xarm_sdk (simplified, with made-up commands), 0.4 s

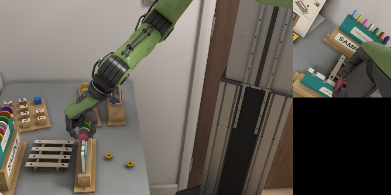R 431 -427 144, -3 6 -100, 48 -87 -6, 16, tips 15 24 124, 15 65 125, 7 45 63, -10 43 55. Base. Camera 1094 18 787, -78 -30 -54, -38 92 5
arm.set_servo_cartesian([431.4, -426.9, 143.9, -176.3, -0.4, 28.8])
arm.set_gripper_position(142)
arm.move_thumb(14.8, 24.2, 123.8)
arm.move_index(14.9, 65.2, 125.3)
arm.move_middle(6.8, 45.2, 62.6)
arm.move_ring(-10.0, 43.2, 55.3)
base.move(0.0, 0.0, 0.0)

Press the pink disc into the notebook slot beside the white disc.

arm.set_servo_cartesian([431.1, -428.3, 138.3, -176.2, -0.4, 28.9])
arm.set_gripper_position(8)
arm.move_thumb(15.8, 44.3, 118.9)
arm.move_index(18.0, 45.0, 119.3)
arm.move_middle(6.8, 45.4, 62.7)
arm.move_ring(-10.0, 42.8, 55.6)
base.move(-0.1, 0.0, 0.0)
